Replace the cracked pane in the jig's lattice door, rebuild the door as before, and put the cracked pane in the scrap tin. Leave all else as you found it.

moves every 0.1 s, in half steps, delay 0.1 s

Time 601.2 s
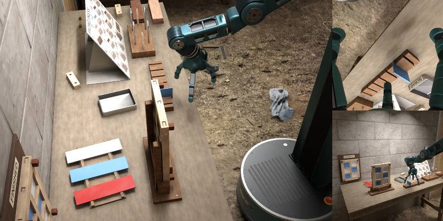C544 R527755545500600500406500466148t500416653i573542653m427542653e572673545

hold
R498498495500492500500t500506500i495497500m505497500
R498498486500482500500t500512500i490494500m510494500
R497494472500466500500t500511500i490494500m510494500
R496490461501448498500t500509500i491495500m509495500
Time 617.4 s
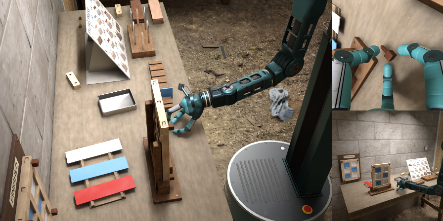C544 R506779515433573488572568512036t500475653i525514652m478513652e616734551

R538454500i497498501
R538438488t500502499i499499499m502499499
R530426466500500502500t500506498i493496497m508496497
R517418448499500504500t500499500i498499500m500500501
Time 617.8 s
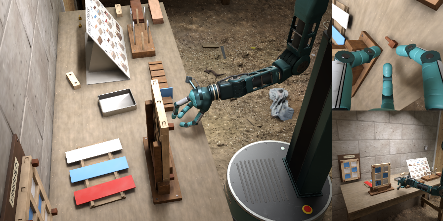C544 R514766512432572488571569512028t500479652i521512651m481511651e623734554

R510414437m498501501
R507412434500500502500
R509410435499500504500
R510408437
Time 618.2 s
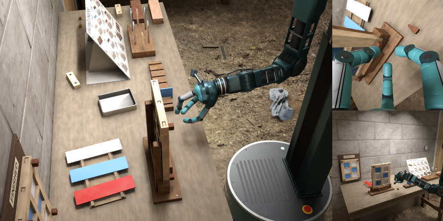C544 R516750501431571488570570512031t500476652i521512652m480512652e619734551

R510408441499500504500
R510406441
R510408439500500502500
R510410437499500504500
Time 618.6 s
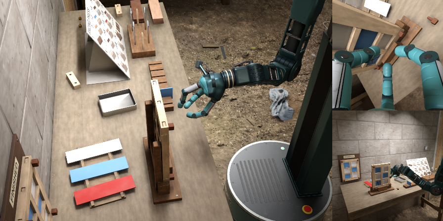C544 R518729486429569488568572512031t500476652i521512652m479512652e610732539

R509412435
R504416430500500502500
R497424422500500502500
R486434415499500504500
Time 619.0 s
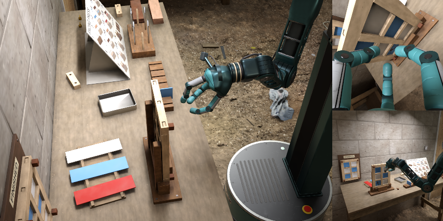C544 R519711472427568488567574511031t500476652i521512652m479512652e602726523

R477446405
R473460408
R471474416
R474484435
